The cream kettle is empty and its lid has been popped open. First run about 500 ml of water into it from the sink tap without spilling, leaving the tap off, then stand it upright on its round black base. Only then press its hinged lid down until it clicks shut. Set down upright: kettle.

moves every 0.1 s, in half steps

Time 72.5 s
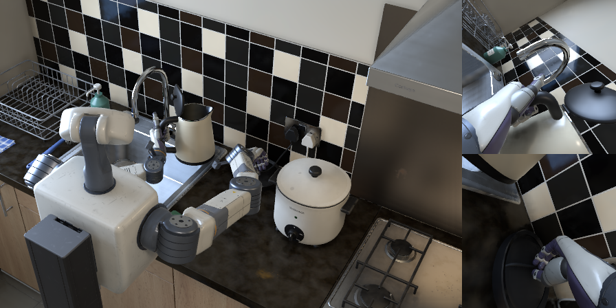C538 R534863685544589512504485599004t512534625i521554626m504553626r487551622l472555609e518798577 L454824704568478570572504431000t565404579i521466566m505465556r489466554l471457566e366835623

Rt503508499i500495499m500494499l500495500
Rt503504499i500494499l500496500
Rt503509498i500497499m500497498
Rt503514496i499495498m501496497
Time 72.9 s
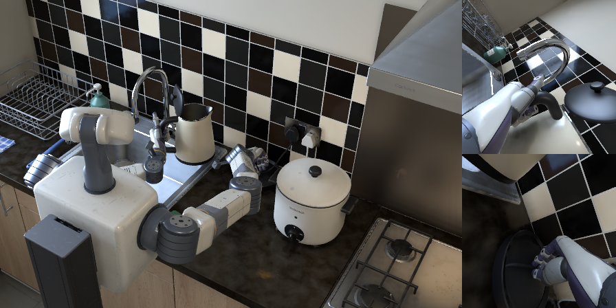C538 R534863686544589512504484599001t512534625i521550625m503550626r487547622l472550609e518798577 L454824704568478570572504431000t565404579i521466566m505465556r489466554l471457566e366835623

Rt504518494i499494497m501495497
Rt504518495
hold
Ri500493498
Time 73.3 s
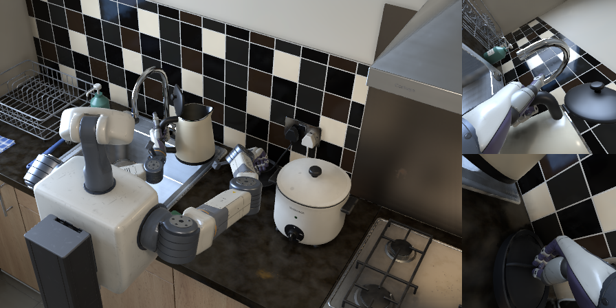C538 R534863685544589512504485599001t512536625i521551625m504551626r487547622l472549609e518798577 L454824704568478570572504431000t565404579i521466566m505465556r489466554l471457566e366835623

hold
hold
hold
R505494490
